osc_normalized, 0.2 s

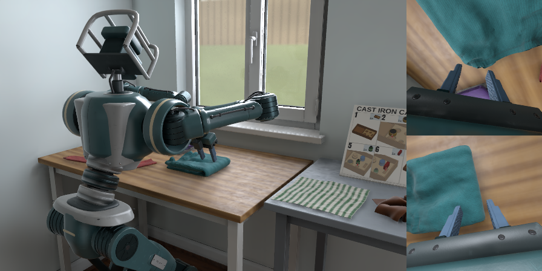R 375 -130 839, 44 0 -90, 0 -100 0, 49. L 487 54 856, 22 0 -97, -68 71 -16, 49. Base. Camera -806 -968 1291, 78 57 -24, 59 -81 -1

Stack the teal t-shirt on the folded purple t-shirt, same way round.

[-0.016, -0.004, -0.010, 0.000, 0.000, 0.000, 0.11, 0.050, -0.180, -0.011, 0.046, -0.013, -0.200, 0.11, 0.000, 0.000, 0.000]
